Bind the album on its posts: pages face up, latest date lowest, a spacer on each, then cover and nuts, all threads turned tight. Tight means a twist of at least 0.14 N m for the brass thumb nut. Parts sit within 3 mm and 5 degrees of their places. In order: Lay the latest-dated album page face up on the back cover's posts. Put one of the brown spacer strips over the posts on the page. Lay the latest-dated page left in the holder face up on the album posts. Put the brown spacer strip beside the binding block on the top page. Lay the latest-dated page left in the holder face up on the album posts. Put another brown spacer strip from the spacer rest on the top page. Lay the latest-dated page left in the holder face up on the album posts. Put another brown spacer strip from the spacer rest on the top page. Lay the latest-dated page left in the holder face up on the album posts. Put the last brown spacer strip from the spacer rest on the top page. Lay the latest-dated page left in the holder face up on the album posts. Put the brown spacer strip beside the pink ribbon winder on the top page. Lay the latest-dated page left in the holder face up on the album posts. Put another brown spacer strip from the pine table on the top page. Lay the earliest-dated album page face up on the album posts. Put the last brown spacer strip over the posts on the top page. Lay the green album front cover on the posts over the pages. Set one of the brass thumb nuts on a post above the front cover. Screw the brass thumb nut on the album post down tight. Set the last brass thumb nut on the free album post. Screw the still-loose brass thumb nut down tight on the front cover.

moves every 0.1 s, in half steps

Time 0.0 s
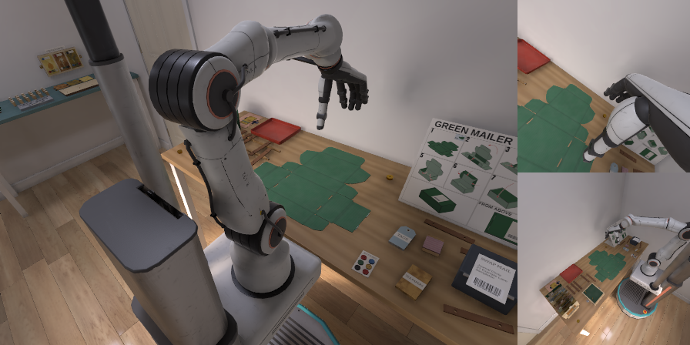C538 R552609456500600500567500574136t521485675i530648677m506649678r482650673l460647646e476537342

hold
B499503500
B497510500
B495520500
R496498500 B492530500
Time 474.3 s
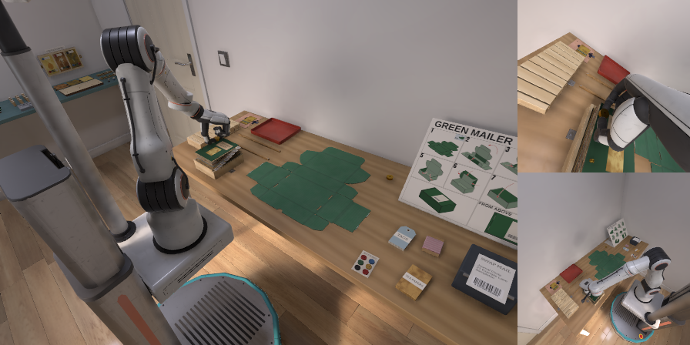C538 R439668531499600501582500557007t524545654i525586655m509562594r486558584l470558576e421539423

R500496496500600498500t500507498i500495498m500500496r500501496l500501497
R498498496498600500500t501507498m500501497l500501497
R498498496498600500500m500501497r499502498
R498498496498600500500m500502498r499502498
R498498496498602502500
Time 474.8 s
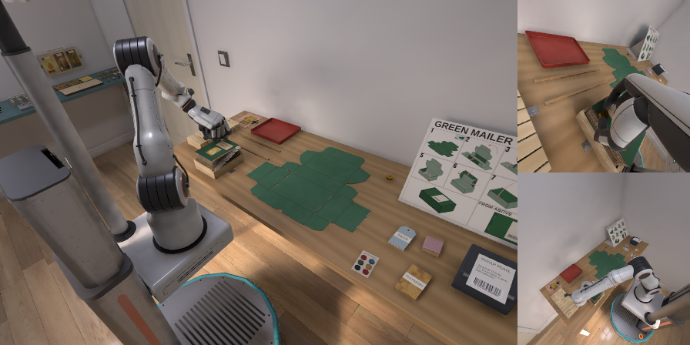C538 R438668530501600502594500467008t524545655i525586655m509563589r486560580l469559572e416549444

R498500498498600502500r500502499
R496500498498598502500
R496500498498600504500
R496498498498602504500
R498498500498598504500
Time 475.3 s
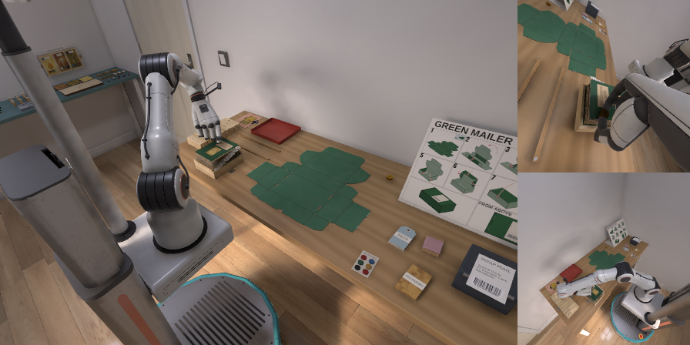C538 R437668530502600500529500404008t524545655i525586656m509564589r486561580l469559572e421564462

R498500500500598504500
R498498500502584504500
R498496500502568504500
R500496498500540504500
hold
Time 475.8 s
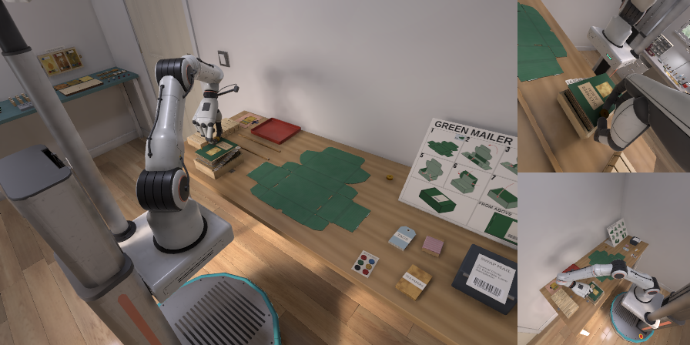C538 R437669531501600499470500405008t524545655i525586655m509564589r486561580l469559572e430570467

hold
Rt501506498i501496499
R500496498502498502500t500502499i500499499
R500496496502490502500t500499500i500501500
R500496496502478502500
R500496496500460500500t500498500i500502500
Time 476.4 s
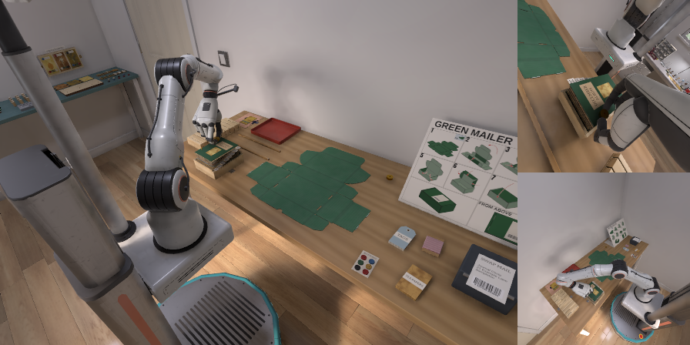C538 R437668531500600500478500402010t524544655i525587656m509564589r486561580l469559572e430569466

R502498496500440500500t500498500i500503500
R499498494500416500500
R503498494500400498500
R503498496500392498500m500499503r500499502l500499502
R503498496500388498500
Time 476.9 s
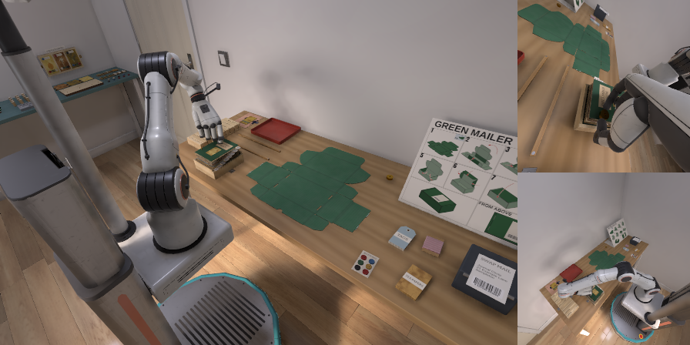C538 R437669530499600500554501416014t524542655i525590656m509564590r486561580l469559573e420561460

R503498496500388496500
R504498498502388496500i499500500
R504498500502390498500
R504498498500392500500t500501499
R504498498500396500500
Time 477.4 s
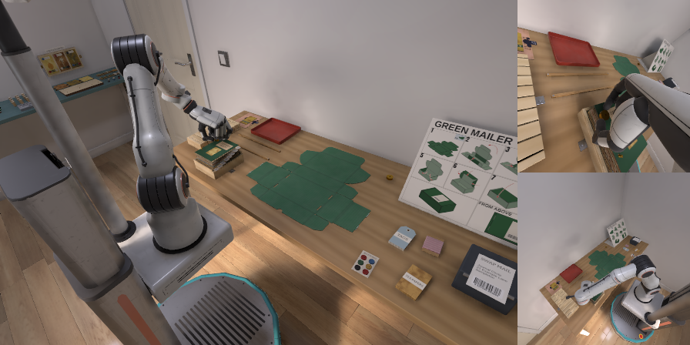C538 R438668531499600499600501504015t526540656i525590656m509563592r486560582l469558574e417545438

R503500496502398498500
R503500494502400500500t495503498
R503502492502402500500t493503499
R505502491502414500500t493506500i500496502m499499514r500497512l501497510
R503502494502434502500t497500500i501491501
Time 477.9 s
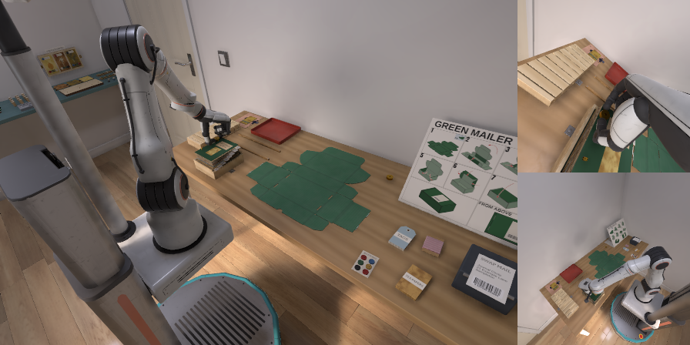C538 R439668531501600499558500581011t524543654i525589656m509562595r486559584l469557576e423538421

R502500498502450502500t500502499i500499500m500500510r500498509
R502500500502466502500t500504498i500500498m500501498r500500498l501501499
Rt500507497i500499497m500500495l501501496
R502498498500510502500r500500496
R502498498500532502500t501506499i501495499m500500496r500500496l501501496
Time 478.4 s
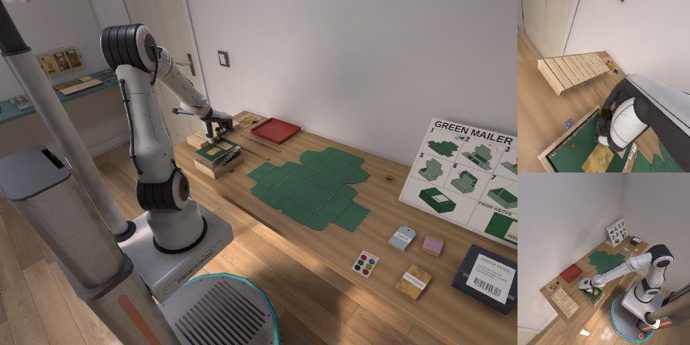C538 R439668531500600500539500592008t524545653i525587655m509562600r486557589l470556580e425538418

R502498498502548500500i501496499m500500496r500500496
R502498496500568500500i501495499m500500496r500501496l501501497
R502498496500588500500t501506498m500500496r500501496l500501497
R500498496500596500500t501507498m500500496r499501496l500501497
R500498496498600498500m500500496r499501496l500501497
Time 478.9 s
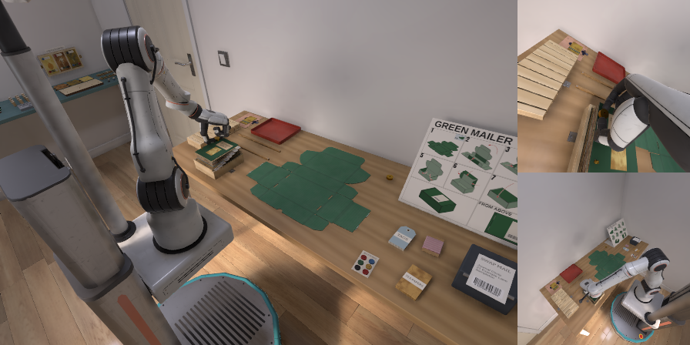C538 R439668530499600501588500548008t524545654i526586655m509562594r486558583l470558575e420540427

R498498498498602500500m500501496l500501497
R498498498498600500500r500502498
R498498498496598500500m500502498l500501499
R498498498496600502500r500502499
R498500498498600502500
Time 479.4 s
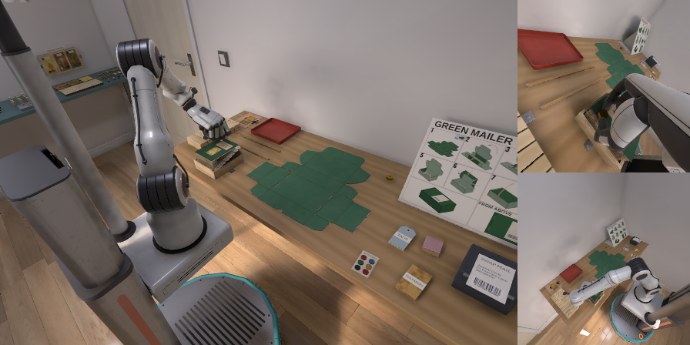C538 R438668530501600501590500456008t523545655i526585655m509564589r486560580l469560572e416552449

R498498500498600502500
R498498500498600502500
R498500500500600504500t502508497i500496499
R498500500500598504500
R498498500500598504500t503508497
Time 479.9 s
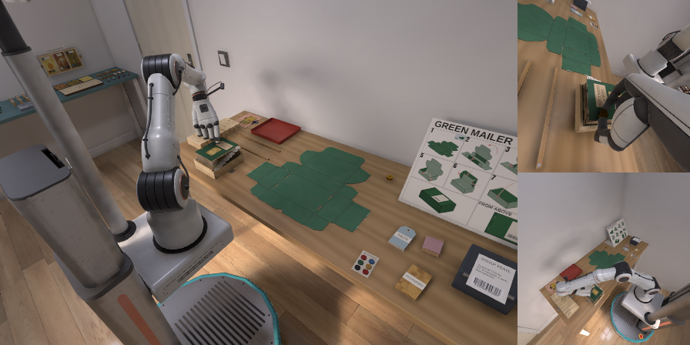C538 R437668531502600501518500402008t523545655i525585656m509564589r486561580l469560572e424566464

R500498500500584504500
R500498498500564504500
R500498498502536504500
R502498498502512504500
hold
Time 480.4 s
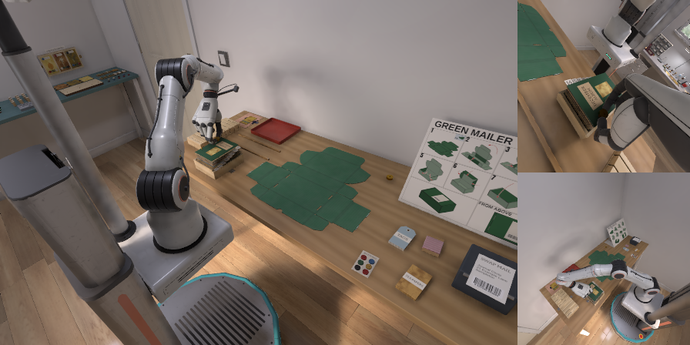C538 R436668531501600500470500405008t524545655i525585656m509564589r486561580l469560572e430569466

hold
Rt502506498i501497499
R502498496502498502500t500502499i500499499
R502498496500490502500t500499500i500501500
R502498496500480502500t500499500i500501500
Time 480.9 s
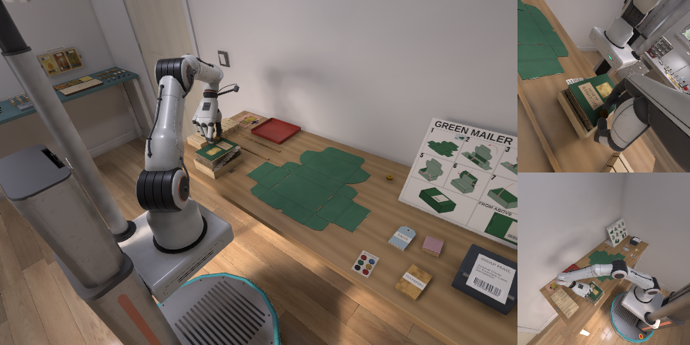C538 R437668531500600500475500403010t524544655i525586656m509564589r486561580l469560572e430569466

R502498496500460500500t501498500i500502500
R502498496502440500500t500498500i499502500
R499498494500418500500t500497500i499503500
R501498494500402498500i500502500
R502498496500394498500
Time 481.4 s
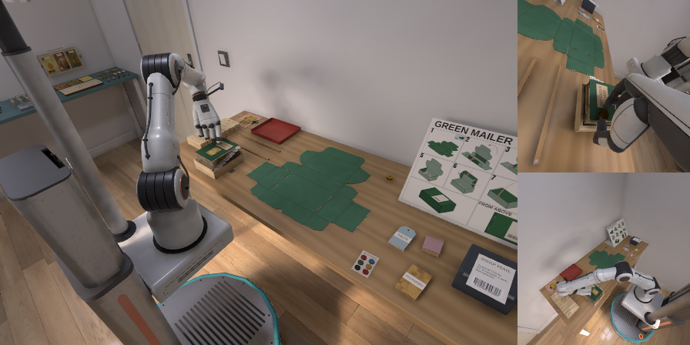C538 R437669530499600500544501410015t524541655i525589656m509564589r486561580l469560572e422564463

R504498498500390498500t500501500i500501500m500499502r500499501l500499501
R504498498500392498500
R504498498500392498500m500500501
R504498498502392498500
R502498498502392498500
